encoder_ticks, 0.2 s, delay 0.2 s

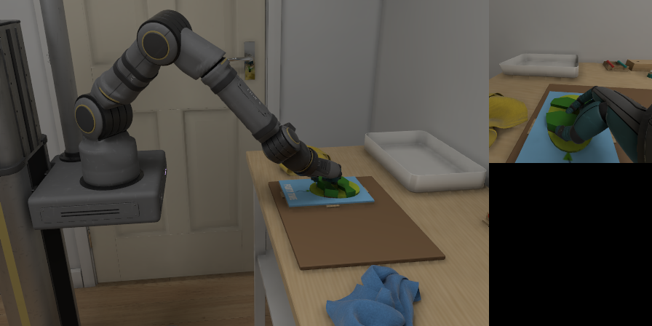R joints 39 41 20 102 -100 -28 115, 572 -50 43, 14 66 -73, 96 -27 -6, 16, tips 14 19 104, 14 57 105, 6 38 53. Torso joints 497. Base. Camera 279 -1014 490, 9 92 -37, 99 -11 -1
2486,2514,2273,3210,906,1731,3352,16,14,19,104,14,57,105,6,38,53,497,0,0,2048

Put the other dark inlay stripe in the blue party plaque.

2531,2515,2322,3253,1041,1759,3158,1,15,36,99,15,40,100,6,37,53,497,0,0,2048
